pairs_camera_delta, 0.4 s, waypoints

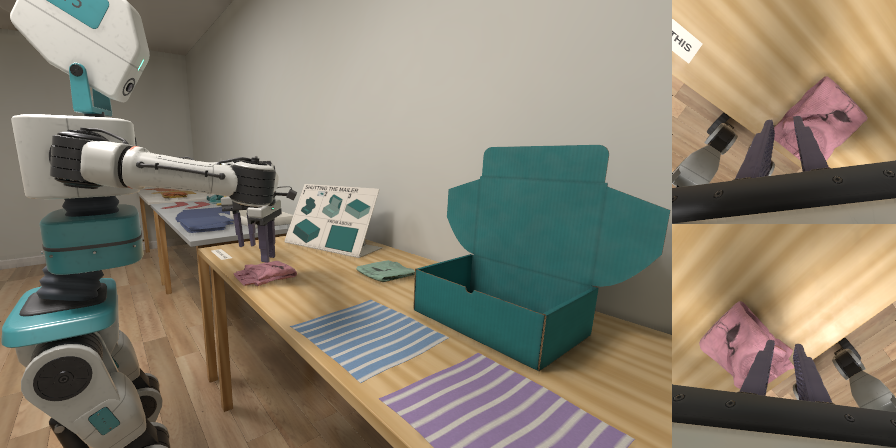R -209 98 1055, 0 96 28, -27 27 -92, 30. L -312 66 1201, 9 98 16, 99 -7 -11, 30. Base. Camera 405, 0 -98 -20

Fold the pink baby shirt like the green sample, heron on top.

R: position x=-38 y=+35 z=+19 rotation rx=+3.4 ry=+25.8 rz=+7.0 grip=+4 | L: position x=+1 y=+47 z=-23 rotation rx=-2.6 ry=-24.0 rz=-7.4 grip=+5 | base forward=+0 left=+0 turn_left=+0.0
